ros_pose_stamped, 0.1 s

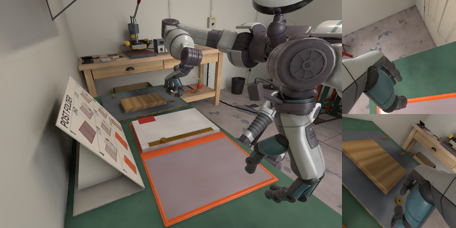R 509 -328 58, 1 1 -100, 14 -99 -1, 18, tips 24 32 134, 25 85 135, 9 55 92. L 704 333 110, 10 -43 -90, 7 -90 44, 41, tips 22 -28 153, 30 -88 154, 6 -89 154. Base. Camera 1021 470 434, -46 -76 -46, -84 54 -5
right_pose: {position: {x: 0.5092, y: -0.3278, z: 0.0585}, orientation: {x: -0.998, y: -0.069, z: -0.005, w: 0.006}}
right_gripper: {position: 0.0176}
right_thumb: {thumb_x: 0.0240, thumb_y: 0.0318, thumb_z: 0.1335}
right_index: {index_x: 0.0253, index_y: 0.0849, index_z: 0.1352}
right_middle: {middle_x: 0.0089, middle_y: 0.0546, middle_z: 0.0924}
left_pose: {position: {x: 0.7037, y: 0.3331, z: 0.1104}, orientation: {x: 0.973, y: 0.047, z: 0.043, w: 0.222}}
left_gripper: {position: 0.0405}
left_thumb: {thumb_x: 0.0216, thumb_y: -0.0276, thumb_z: 0.1531}
left_index: {index_x: 0.0298, index_y: -0.0884, index_z: 0.1545}
left_middle: {middle_x: 0.0063, middle_y: -0.0887, middle_z: 0.1545}
base: {forward: 0.0000, left: 0.0000, turn_left: 0.000}

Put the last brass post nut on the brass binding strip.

right_pose: {position: {x: 0.5092, y: -0.3271, z: 0.0514}, orientation: {x: -0.998, y: -0.069, z: -0.003, w: 0.003}}
right_gripper: {position: 0.0177}
right_thumb: {thumb_x: 0.0241, thumb_y: 0.0312, thumb_z: 0.1335}
right_index: {index_x: 0.0254, index_y: 0.0854, index_z: 0.1354}
right_middle: {middle_x: 0.0090, middle_y: 0.0546, middle_z: 0.0926}
left_pose: {position: {x: 0.7052, y: 0.3343, z: 0.1087}, orientation: {x: 0.973, y: 0.048, z: 0.041, w: 0.222}}
left_thumb: {thumb_x: 0.0215, thumb_y: -0.0278, thumb_z: 0.1531}
left_index: {index_x: 0.0298, index_y: -0.0884, index_z: 0.1544}
left_middle: {middle_x: 0.0063, middle_y: -0.0885, middle_z: 0.1544}
base: {forward: 0.0001, left: 0.0001, turn_left: 0.000}
